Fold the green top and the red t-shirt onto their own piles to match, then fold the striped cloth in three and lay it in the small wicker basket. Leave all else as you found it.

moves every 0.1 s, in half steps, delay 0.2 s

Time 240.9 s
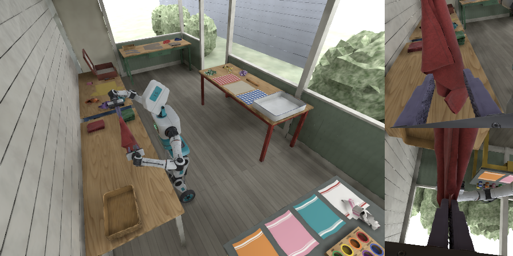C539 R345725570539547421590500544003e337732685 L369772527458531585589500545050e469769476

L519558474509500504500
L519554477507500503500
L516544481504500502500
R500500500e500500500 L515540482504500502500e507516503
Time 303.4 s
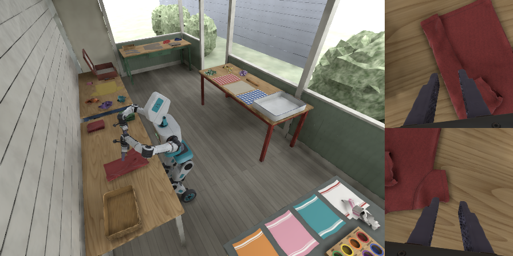C539 R315825618493600494441500581034e331780693 L327825544467594491472499596034e406760502

Le494518494
Le487540487
Le482554485
L498500501e480562486
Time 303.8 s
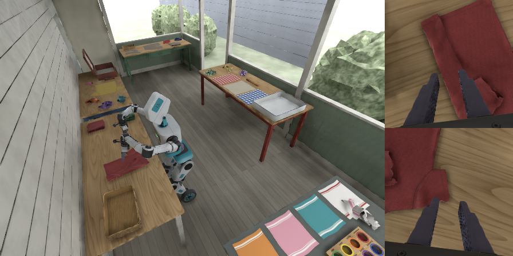C539 R315825618493600495441500581034e331780693 L327825544467594491472500596034e405764501

Le480560491
Le481560495
R500504500 L494504501498502501500e481558500
R503516501499498498500 L465516512497504507500e473540517
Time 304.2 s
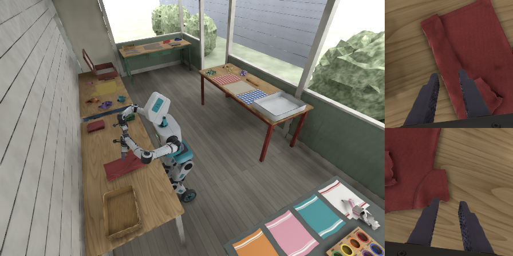C539 R315825618493600495441500581034e331780693 L327825545467594491472499596034e402773499

R506532501 L432530523494504513500
R507538503500498496500 L417536530493506516500
R507538503500496496500 L415538529493508516500
R507538503500496496500 L415536529494508518500
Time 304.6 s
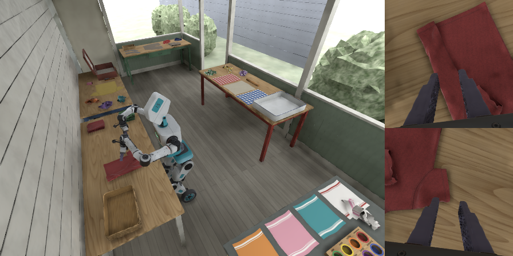C539 R315828618494600495440501580034e331781693 L319828547463592490474500597034e396783502

R506538501500496496500e502508508 L414536532494508518500
R506538501 L416536531494508518500
R507538500499496498500 L415536529494508518500
R508538502500496496500 L415536529494508518500
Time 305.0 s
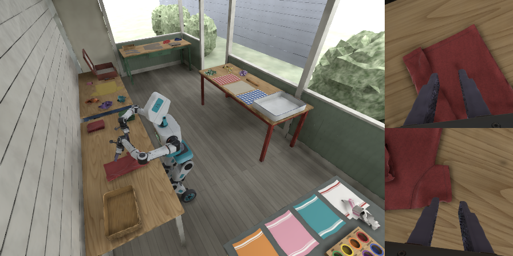C539 R317838619498600494438503578034e332785695 L299837554451586488480502598034e387789514

R507538503 L413536530494508518500
R506538501500498496500 L415536529494508518500
R507538503500496496500 L416534531495508519500
R507538503498496497500 L414534532494508520500
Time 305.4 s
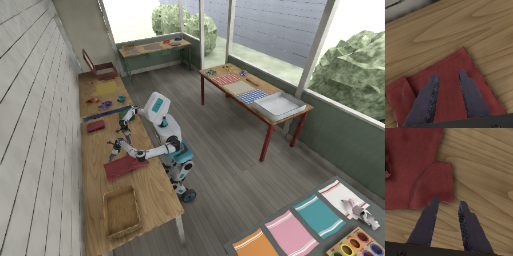C539 R318845619500600494436504577034e332788696 L283844560442580488484504599034e382794523

R507540503499496498500 L419538529494506518500
R503548501 L450546519496504512500
R502556499 L483556506e499526524
R502560499 L496562498e500526512
